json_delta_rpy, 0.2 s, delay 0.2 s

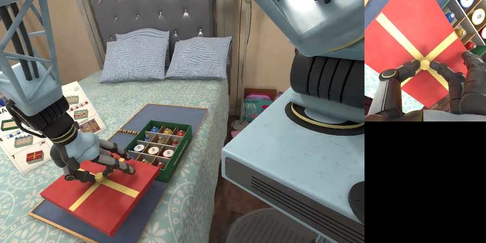R 516 395 147, 11 -15 -98, -44 -89 9, 20, tips 0 -23 175, 30 95 176, 0 20 177, -30 99 175. Base. Camera 9 462 570, 64 -55 -54, -70 -70 -12

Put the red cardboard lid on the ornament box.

{"arm": {"position": {"x": 5.6, "y": -25.0, "z": -0.2}, "rotation": {"roll": 0.1, "pitch": -0.1, "yaw": -8.1}, "grip": 0.03}}
